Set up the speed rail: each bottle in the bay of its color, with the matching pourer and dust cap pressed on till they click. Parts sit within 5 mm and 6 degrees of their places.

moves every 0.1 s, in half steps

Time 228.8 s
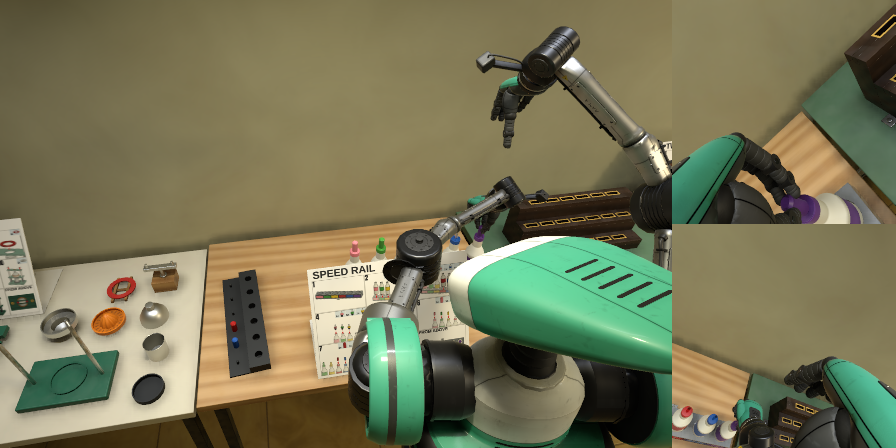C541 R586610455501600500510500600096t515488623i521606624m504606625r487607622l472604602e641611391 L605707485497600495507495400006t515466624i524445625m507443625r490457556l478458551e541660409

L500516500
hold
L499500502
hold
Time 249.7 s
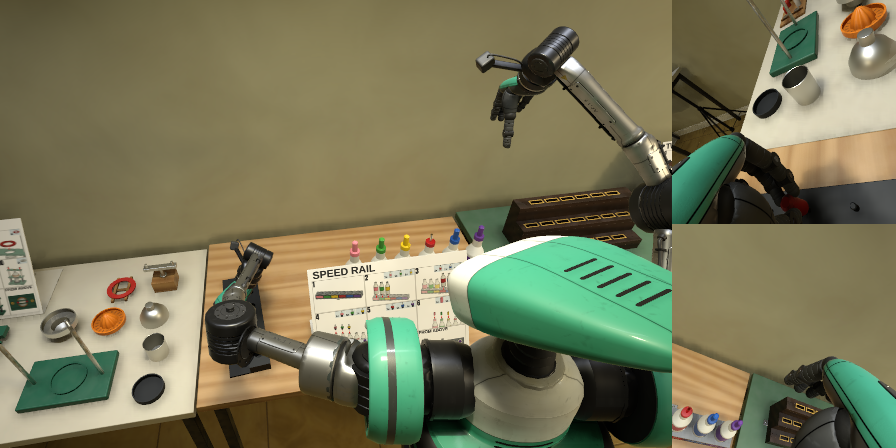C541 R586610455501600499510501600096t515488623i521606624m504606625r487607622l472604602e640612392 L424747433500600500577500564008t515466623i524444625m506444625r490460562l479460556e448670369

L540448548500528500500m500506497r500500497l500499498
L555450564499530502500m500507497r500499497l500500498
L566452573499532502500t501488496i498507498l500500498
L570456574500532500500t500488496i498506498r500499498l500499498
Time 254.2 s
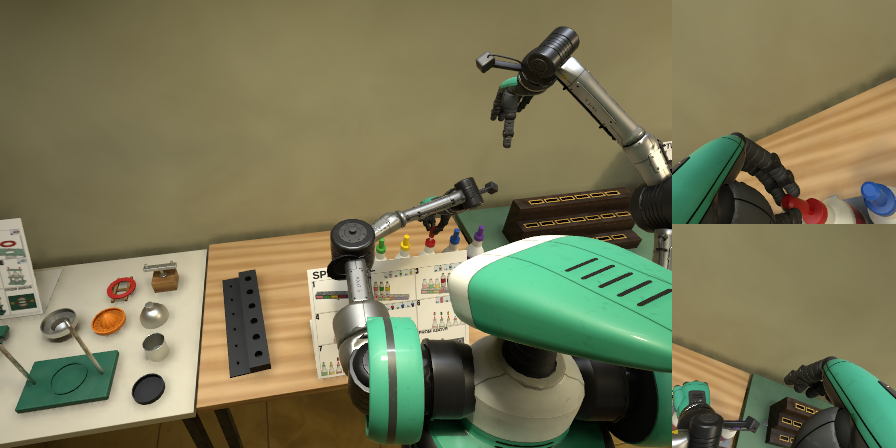C541 R586610455501600499510501600096t515488623i521606624m504606625r487607622l472604602e641611391 L568703479498600498547500412007t515466624i524444625m507444625r490458556l478458551e507657413

L498510499
L501510498
L501512498
L500512500
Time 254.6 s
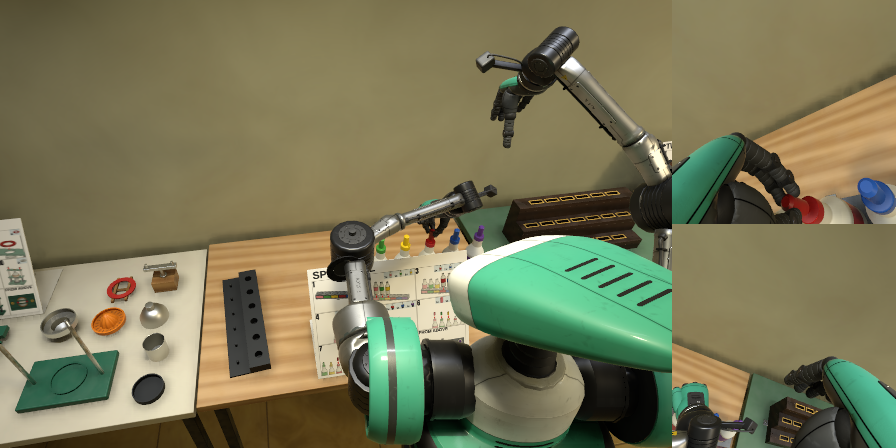C541 R586610455501600499510501600096t515488623i521606624m504606625r487607622l472604602e641611391 L568705479498600498547500412007t515466624i524444625m507444625r490458556l478458551e507659413

L500510500
L500510500
L500510500t500489497m499508496r500499500l500500499
L500510500
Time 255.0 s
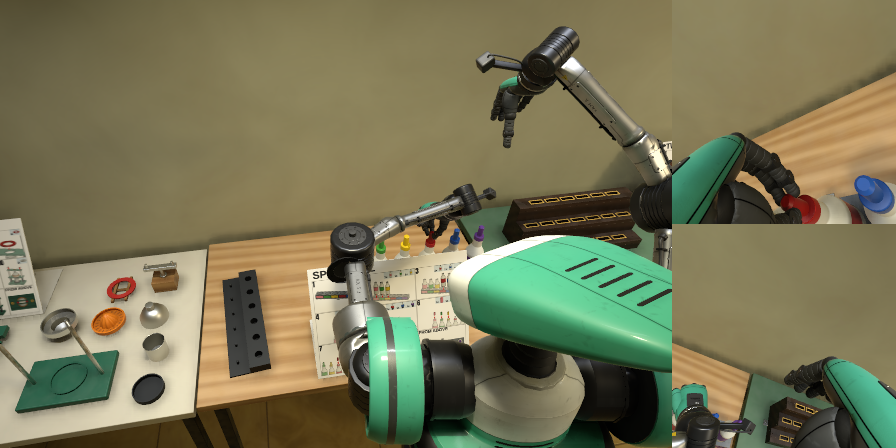C541 R586610455501600499510501600096t515488623i521606624m504606625r487607622l472604602e641611391 L567707479498600498547500412007t515466624i524444625m507444625r490458556l478458551e507660413

L500514500t501487496m499508496
Lt501484495i499506498m499508496
Lt502482494i498507497m499509496
hold
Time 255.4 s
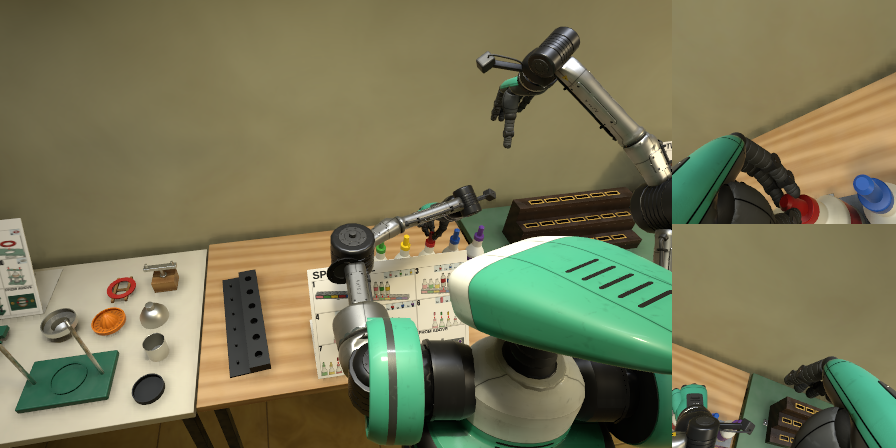C541 R586610455501600499510500600096t515488623i521606624m504606625r487607622l472604602e641611391 L568708479498600499547500412006t515466624i524445625m506445624r490457556l478458551e507660413

hold
L498502499t501487496i499505498m500506497
L498496499t500496499i500502499m500502499
L499494502t500501500i501500500m500499500
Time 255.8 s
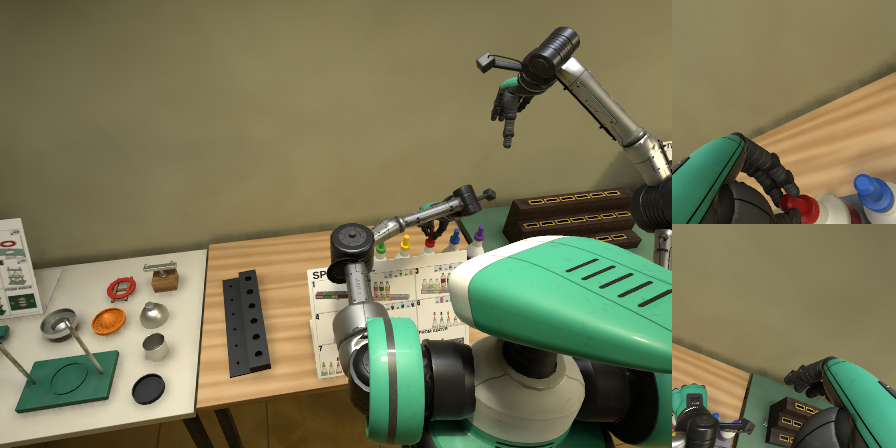C541 R587610455501600499510501600096t515488623i521606624m504606625r487607622l472604602e641611391 L567708479498600498547500412006t515466624i523444625m505444624r490457556l478458551e506660413

L499492502t500501500i500499500m500499500
L500484500500502500500t500502500i500498500m500498500
L500470496500506500500t500502500i499498500m500498500
L500448489501510498500t500506500i500493500m500493500r500501501l500501501e484472497
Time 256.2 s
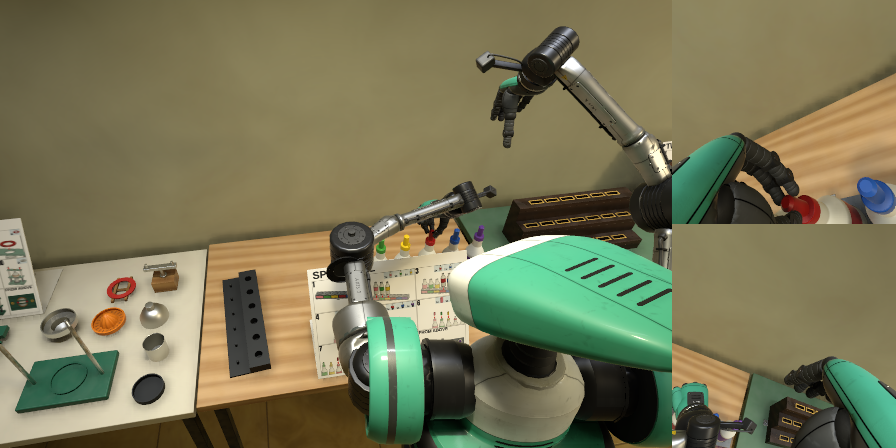C541 R587610455501600499510501600096t515488623i521606624m504606625r487607622l472604602e641611391 L567704479498600498546499411012t515469624i524442625m505442625r490457556l478458551e506659413

L500430480501516498500t500508500i500491500m500490500r500500503l501503503e476464496
L499418462501518498500t500505500i500492500m501492500r500502506l500501504e468462493
L497416446501520498500t501500500i500497500m501497500r500501504l501501503
L498422440501520498500t501504500i500494500m501494500r500503504l501500505
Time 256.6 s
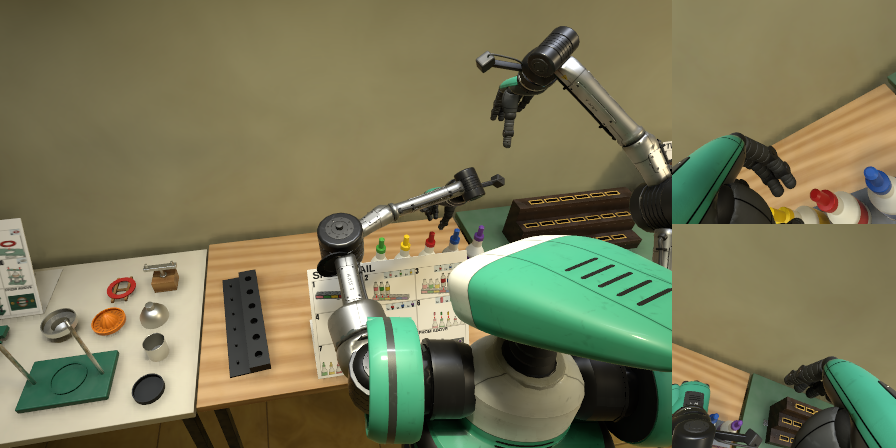C541 R586610455501600499510501600096t515488623i521606624m504606625r487607622l472604602e641611391 L568688472499600500534500406027t515475624i523433625m506433625r490459561l478460554e499651411

L499436443498520499500t500509500i500489500m500489500r500502503
L500450454498518499500t500515500i500484500m500485500r500501503l500500504
L500468470498512499500t500517500i500483500m500483500l500500502
L500484485500506500500t500513500i500487500m500488500r500499502
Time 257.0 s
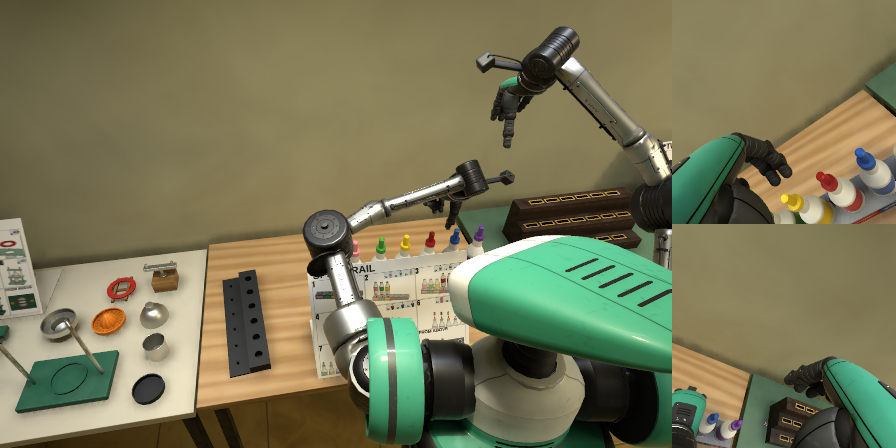C541 R586610455501600499510501600096t515488623i521606624m504606625r487607622l472604602e641611391 L568678463500600500523500403050t515485624i524420625m506420625r490461564l479461559e494647409

Lt500508500
hold
hold
hold
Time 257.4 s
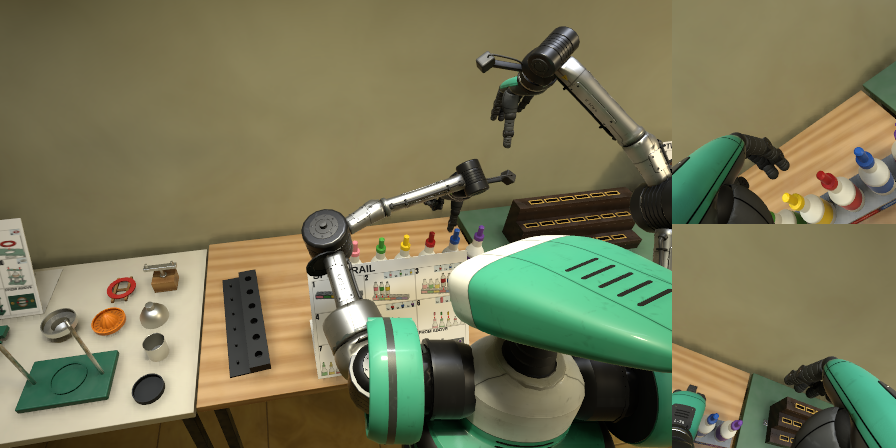C541 R586610455501600499510501600096t515488623i521606624m504606625r487607622l472604602e641611392 L568676462500600500521500402071t515496624i524410625m506411625r490460566l479461559e494647409

hold
hold
hold
hold
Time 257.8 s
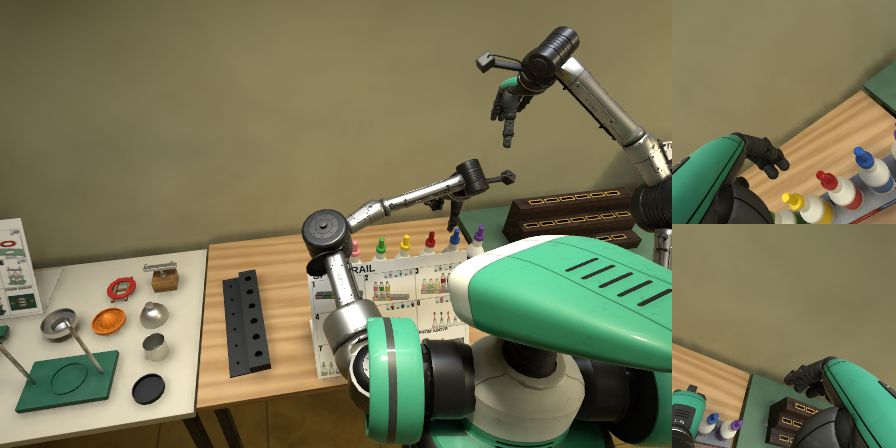C541 R586610455501600499510501600096t515488623i521606624m504606625r487607622l472604602e641611391 L568676462500600500521500402071t515496624i524410625m506411625r490460566l479461559e494647409

hold
hold
hold
hold
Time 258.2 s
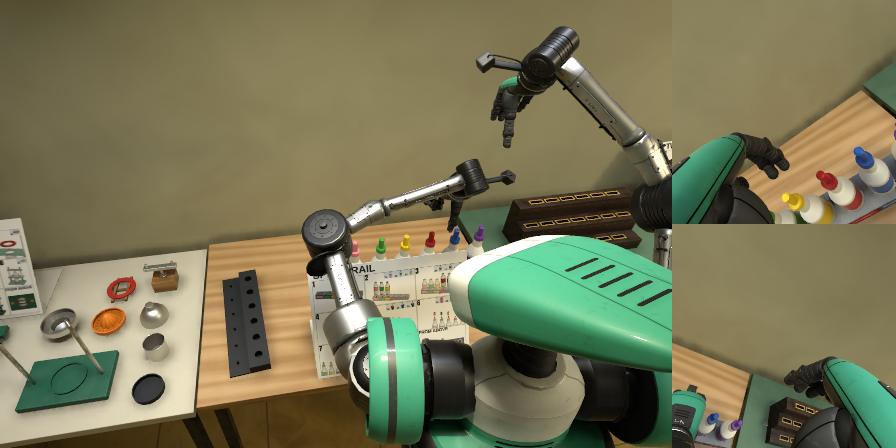C541 R586610455501600499510501600096t515488623i521606624m504606625r487607622l472604602e641611391 L568677462500600500521500402071t515496624i524410625m506411625r490460566l479461559e494647409

done
